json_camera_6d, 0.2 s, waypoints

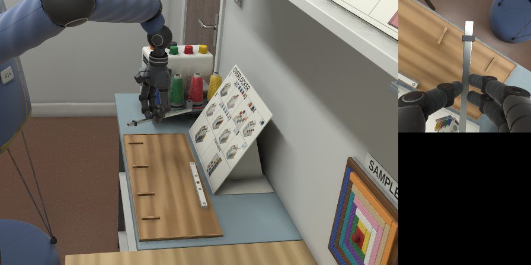R -142 -56 1806, -9 89 44, -62 -40 68, 5, tips 0 -14 176, 15 14 178, -15 14 178. Base. Camera 905, 8 -89 -45
{"arm": {"position": [-0.142, -0.056, 1.806], "rotation": [-0.783, 0.212, -0.585, -0.616, -0.395, 0.681], "gripper": 0.005, "thumb": [0.000, -0.014, 0.176], "index": [0.015, 0.014, 0.178], "middle": [-0.015, 0.014, 0.178]}, "base": [0.000, 0.000, 0.000]}

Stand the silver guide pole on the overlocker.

{"arm": {"position": [-0.124, -0.078, 1.818], "rotation": [-0.908, 0.009, -0.418, -0.380, -0.436, 0.816], "gripper": 0.000, "thumb": [0.000, 0.014, 0.161], "index": [0.015, -0.010, 0.167], "middle": [-0.015, -0.008, 0.167]}, "base": [0.000, 0.000, -0.001]}
